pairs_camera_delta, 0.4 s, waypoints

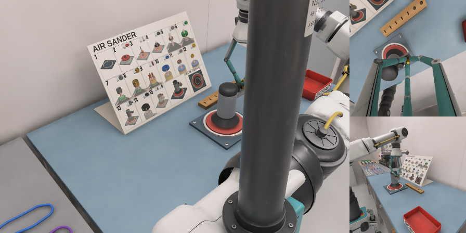R 218 -112 1042, 4 80 60, 94 17 -29, 8, tips 0 -10 199, 9 5 199, -10 5 199. Base. Camera 705, -1 -78 -62

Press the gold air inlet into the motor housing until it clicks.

position x=+0 y=+0 z=+1 rotation rx=+0.0 ry=-0.1 rz=+0.1 grip=+2 thumb thumb_x=+0 thumb_y=-1 thumb_z=+0 index index_x=+1 index_y=+1 index_z=+0 middle middle_x=-2 middle_y=+1 middle_z=+0 | base forward=+0 left=+0 turn_left=+0.0
